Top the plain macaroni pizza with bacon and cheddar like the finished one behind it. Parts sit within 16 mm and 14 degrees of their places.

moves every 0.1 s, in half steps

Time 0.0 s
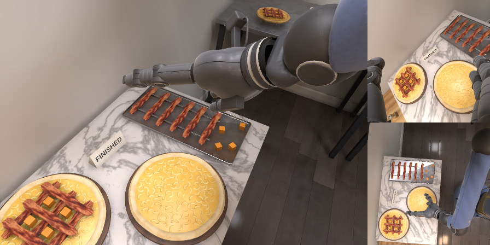C546 R502576339449568553586543528152t500408677i515590678m485590678e601465369

R502498499
B503501504
B512505514
B523510527
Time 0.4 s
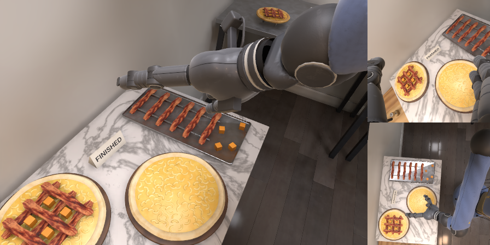C546 R499575336447568551585543530152t500408677i515590678m485590678e598465369

B532514538
R490504498 B538517546
B541519550
B541519549
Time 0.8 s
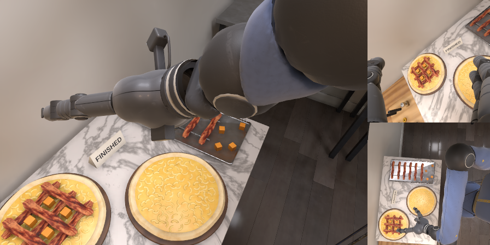C546 R473576319441568543580543541152t500408677i515590678m485590678e570465365

B538517545
B530513537
B521509525
B510504511
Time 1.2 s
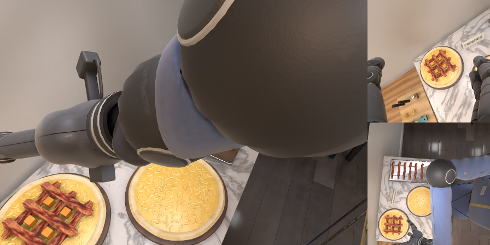C546 R458576305438568538576543549152t500408677i515590678m485590678e547465358

hold
hold
hold
hold
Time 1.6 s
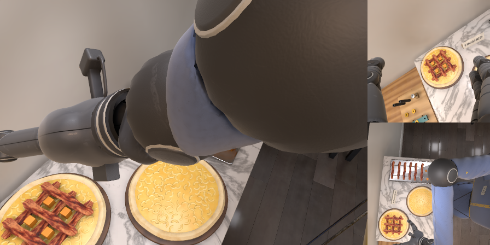C546 R459575304437568538576543549152t500408677i515590678m485590678e546465359

hold
hold
hold
hold
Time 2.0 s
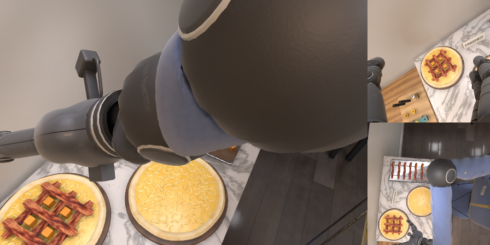C546 R458576304437568538576543549152t500408677i515590678m485590678e546465359

R518500521489504505500t500507500i500493500m500493500e523476523
R533506545478508510500t500512500i500488500m500488500e546454550
R549508568464514513500t500511500i500489500m500489500e548468601
R560512583452520514500t500509499i500490499m500490499e541500650
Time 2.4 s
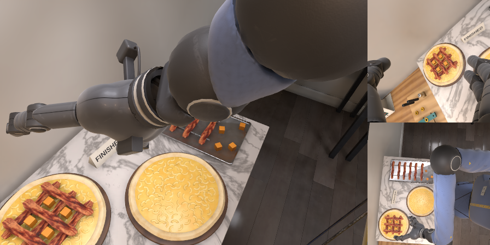C546 R466578314434569530575557533136t500420677i515578679m485578679e554458369

R562516588443528514500t500507499i500489499m500489499
R560518583438534514500t500506500i500489500m500489500
R557518576435542511500t500506500i500488500m500488500
R555518572434546509500t500507500i500487500m500487500e557556661
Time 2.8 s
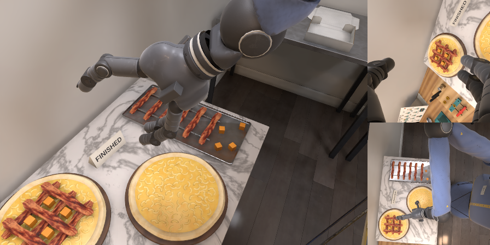C546 R477581330433572516571569489118t500426677i515567678m485567678e564465404

R553518566431548506500t500508500i500488500m500488500e566562652
R555520566427552503500t500508500i500488500m500488500e576570650
R551522563428556499500t500509500i500488500m500488500
R549522562429556496500t500509500i500488500m500488500
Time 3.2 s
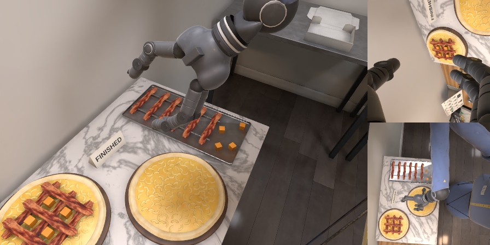C546 R490587346434575502549545425090t500438677i515550678m485550678e579478435

R545522559430558494500t500509500i500488500m500488500
R544522557431560491500t500510500i500488500m500488500e595578607
R545522553432560488500t500510500i500488500m500488500e599576597
R544522551433560486500t500511500i500488500m500488500e602576589
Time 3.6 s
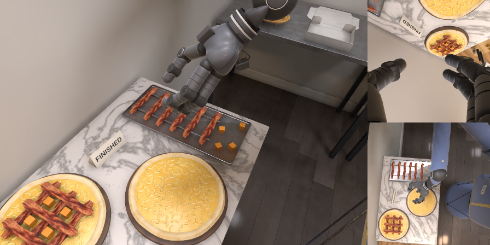C546 R500592359437577491509495400064t500449677i515536678m485536678e598494457

R542522552434560483500t500512500i500488500m500488500e604576579
R541524554435562480500t500512500i500489500m500489500e605574570
R539526555436562478500t500512500i500495500m500495500e604570559
R539528555439562474500t500512500i500496500m500496500
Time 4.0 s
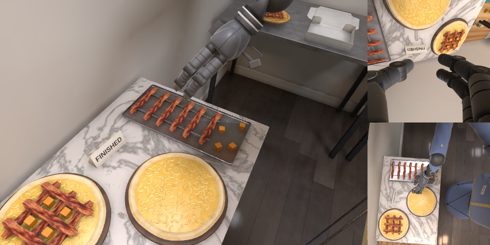C546 R509598371442579481461452422039t500463677i515526678m485526678e620509471

R541530554440562472500t500512500
R540534557441564469500t500503499i500496499m500496499
R540540561444564466500t500510496i500490497m500490497e599558531
R541546565445562463500t500503499i500498499m500498499e595554522
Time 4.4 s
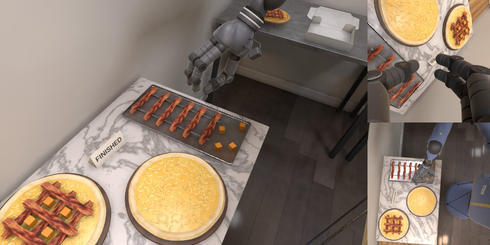C546 R518606384449581471422443475023t500474675i515519677m485519677e640522479

R541554565450560461500t500512497i500494498m500494498
R541562565456556460500t500499502i500505502m500505502
R537572560464550461500t500501500i500499500m500499500
R535580555469542463500t500496503i500505502m500505502e539542505
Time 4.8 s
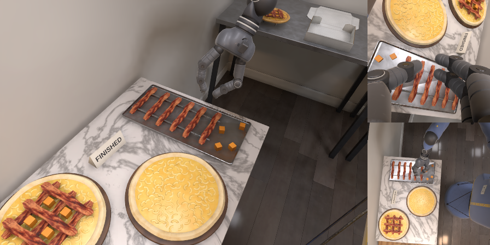C546 R527621398460584463409468526021t500477675i515520677m485520677e654533482

R529586546481522471500e521536504
R524588540492500482500t500498501e505532502
R520594531500486489500
R515594520504480494500
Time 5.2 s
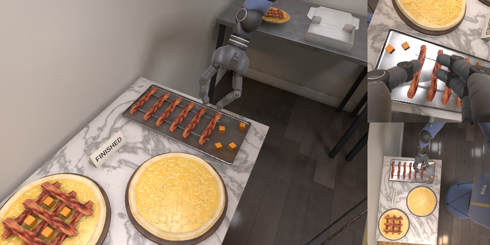C546 R533642407471586457405482526026t500475676i515523678m485523678e656540482

R510584509504484498500
R503562503e489522500
R504538498502498499500e492510501
Re496504500
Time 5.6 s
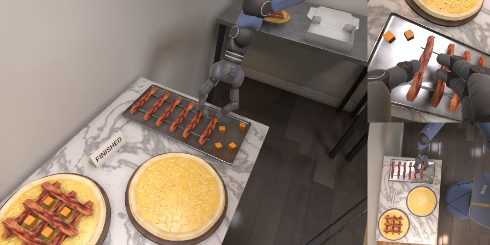C546 R534654408475586457404482521026t500475676i515523678m485523678e652545482

hold
hold
hold
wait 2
R498496496
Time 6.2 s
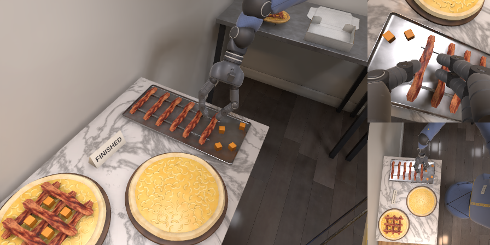C546 R534654408475587457404482521026t500475676i515523678m485523678e652545482

hold
R500496496
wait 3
R501498497
Re503500501
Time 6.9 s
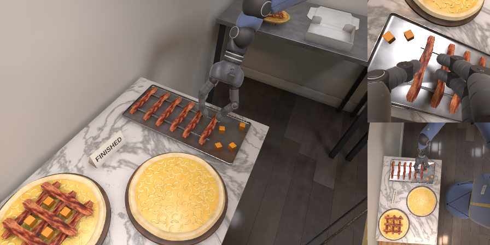C546 R534654407474587457404482521026t500475676i515523678m485523678e652545482

hold
Re501494502
R501500497e498490501
R499498498e496486502
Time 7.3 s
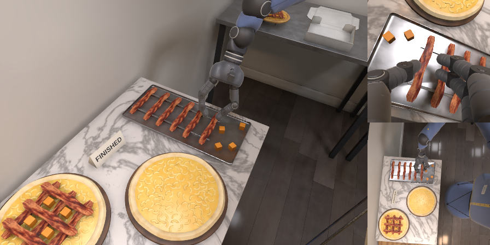C546 R534654408475587457404482521026t500475676i515523678m485523678e651543482

Re496486500
Re496486500
Re496484500
Re493480499
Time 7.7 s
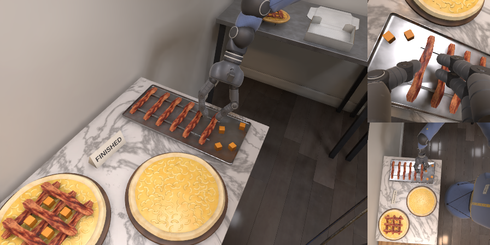C546 R534654407475587457404482521026t500475676i515523678m485523678e650539482

Re493478499
Re495478498
Re495480498
Re495480498
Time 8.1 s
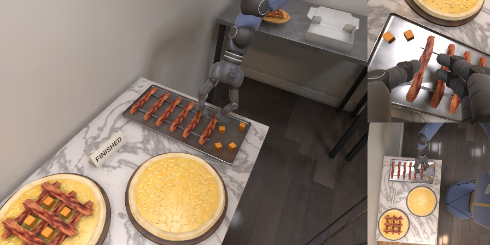C546 R534654407475587457404482521026t500475676i515523678m485523678e647534482

R501498497e495480498
Re495480498
Re495482498
Re495482498
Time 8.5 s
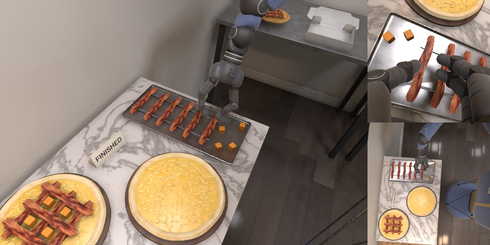C546 R534654408475587457404482521026t500475676i515523678m485523678e645530481

R500496496e495484498
Re497486499
Re497488499
Re502492499
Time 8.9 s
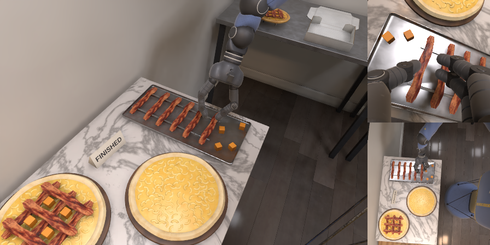C546 R534654407475587457404482521026t500475676i515523678m485523678e644526481

hold
R501496497
Re500496500
hold
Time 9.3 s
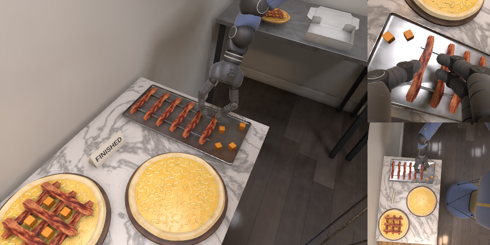C546 R534654408475587457404482521026t500475676i515523678m485523678e643526481

hold
hold
hold
R500510485
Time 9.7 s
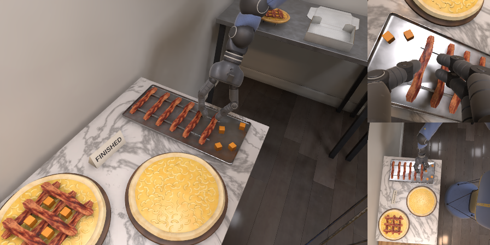C546 R534654407475587457404482521026t500475676i515523678m485523678e643525481

R500526474500502500500
R499540477
R499548487
R502544495e491524495
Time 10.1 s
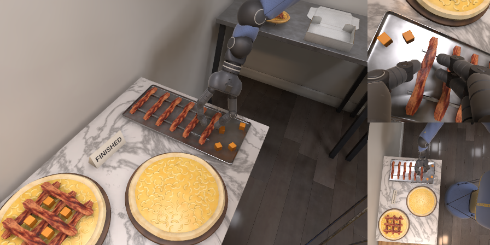C546 R533662404474587457404482522026t500475676i515523678m485523678e640531480

R503530497e497514497
R501512497e497504499
Re500502500
hold
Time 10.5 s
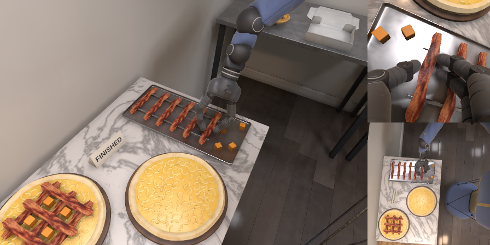C546 R533667404474587457404482522026t500475676i515523678m485523678e639533479

hold
R499498498
R499502498
R499506498
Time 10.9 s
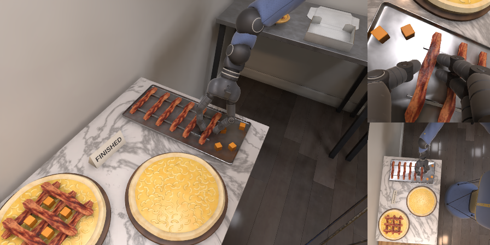C546 R533667404474587457404482522026t500475676i515523678m485523678e639533479

R501508497501500502500
R501508497
R501496497500500500500
hold
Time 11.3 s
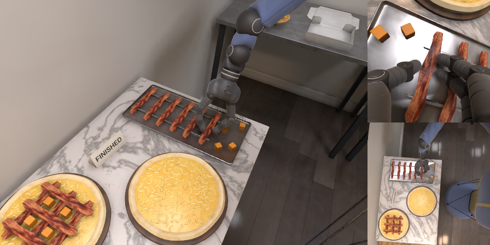C546 R533668404474587457404482522025t500475676i515523678m485523678e639534479

hold
hold
hold
hold
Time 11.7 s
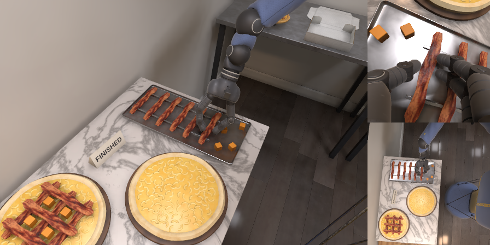C546 R533668404474586457404482522026t500475676i515523678m485523678e639534479

R501498497
R501502497
R503506497
R501496497
Rt500499501
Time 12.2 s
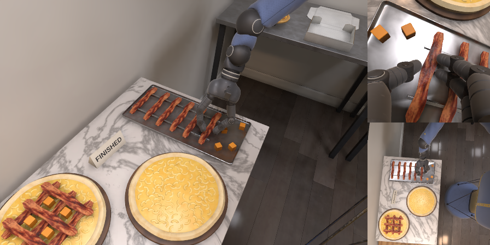C546 R534668404474587457404482522025t500476676i515523678m485523678e639534479

hold
hold
hold
hold
Rt500507500i500495500m500495500
